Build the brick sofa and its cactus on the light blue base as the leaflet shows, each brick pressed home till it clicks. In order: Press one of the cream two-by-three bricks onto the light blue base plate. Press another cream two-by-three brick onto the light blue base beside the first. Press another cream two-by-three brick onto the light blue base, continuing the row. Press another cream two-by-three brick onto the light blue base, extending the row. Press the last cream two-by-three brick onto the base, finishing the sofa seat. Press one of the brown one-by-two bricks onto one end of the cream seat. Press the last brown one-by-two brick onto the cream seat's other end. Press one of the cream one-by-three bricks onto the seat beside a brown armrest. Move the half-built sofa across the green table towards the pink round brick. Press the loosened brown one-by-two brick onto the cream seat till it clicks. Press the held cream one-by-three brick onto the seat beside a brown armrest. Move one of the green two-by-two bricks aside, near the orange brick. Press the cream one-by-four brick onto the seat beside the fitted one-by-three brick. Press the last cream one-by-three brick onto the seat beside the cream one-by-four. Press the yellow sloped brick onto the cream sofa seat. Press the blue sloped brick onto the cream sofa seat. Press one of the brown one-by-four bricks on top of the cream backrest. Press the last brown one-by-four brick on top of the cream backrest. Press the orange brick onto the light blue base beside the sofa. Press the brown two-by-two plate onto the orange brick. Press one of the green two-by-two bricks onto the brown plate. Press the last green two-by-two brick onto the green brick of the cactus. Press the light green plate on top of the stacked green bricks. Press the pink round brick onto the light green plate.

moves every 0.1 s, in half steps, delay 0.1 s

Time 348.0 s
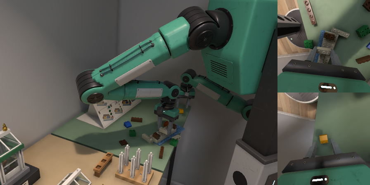C523 R578643545500598521400500497049e657615490 L543644472500600500419500559047e467571421

L449494487500392500500e487464446
L448498488501390502500
L449500487501392502500
L452502487500398500500
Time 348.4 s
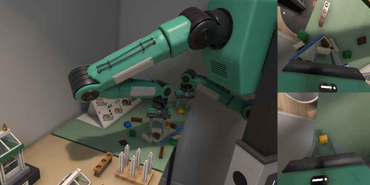C523 R578643545500598521400500497049e657615490 L532643469500600500400500491047e464564411

L464504491500420500500
L475508496500444500500
L488504496500470500500
hold
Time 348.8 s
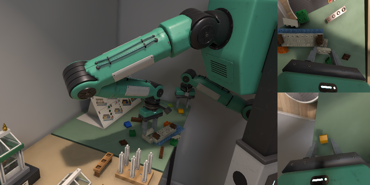C523 R578643545500598521400500497049e657615490 L524644467500600500423500437047e463559404

hold
hold
L511498502500518500500
L519498506500540500500
